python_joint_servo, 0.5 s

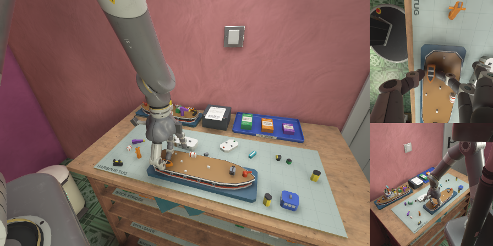R joints 2 25 24 127 -28 39 -2, 445 132 70, -4 -1 -100, 89 46 -4, 26, tips 0 -28 175, 30 103 172, 0 21 176, -30 103 172. Torso joints 701. Base. Camera 191 -269 505, 56 64 -53, 73 -68 -5
arm.servo_j([0.043, 0.435, 0.416, 2.216, -0.489, 0.684, -0.043])
arm.gripper.move(0.026)
arm.move_thumb(0.000, -0.028, 0.175)
arm.move_index(0.030, 0.103, 0.172)
arm.move_middle(0.000, 0.021, 0.176)
arm.move_ring(-0.030, 0.103, 0.172)
torso.move(0.701)
base.move(0.000, 0.000, 0.000)

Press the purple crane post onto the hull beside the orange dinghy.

arm.servo_j([-0.008, 0.422, 0.422, 2.138, -0.458, 0.773, 0.140])
arm.gripper.move(0.035)
arm.move_thumb(0.000, -0.030, 0.176)
arm.move_index(0.030, 0.124, 0.158)
arm.move_middle(0.000, 0.028, 0.178)
arm.move_ring(-0.030, 0.124, 0.157)
